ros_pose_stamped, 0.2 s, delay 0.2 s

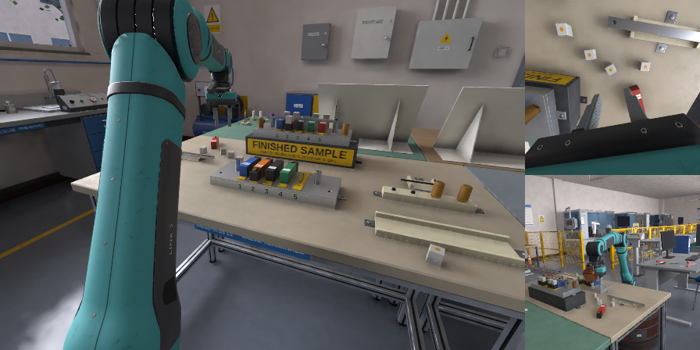R 850 321 920, 0 0 -100, -37 93 0, 40. Base. Camera 24 -192 1107, 85 35 -39, 38 -92 1
pose: {position: {x: 0.8496, y: 0.3210, z: 0.9198}, orientation: {x: 0.187, y: -0.982, z: 0.002, w: 0.001}}
gripper: {position: 0.0403}
base: {forward: 0.0000, left: 0.0000, turn_left: 0.000}

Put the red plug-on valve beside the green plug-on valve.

pose: {position: {x: 0.9005, y: 0.3981, z: 0.8784}, orientation: {x: 0.229, y: -0.973, z: 0.001, w: -0.001}}
base: {forward: 0.0000, left: 0.0001, turn_left: 0.000}
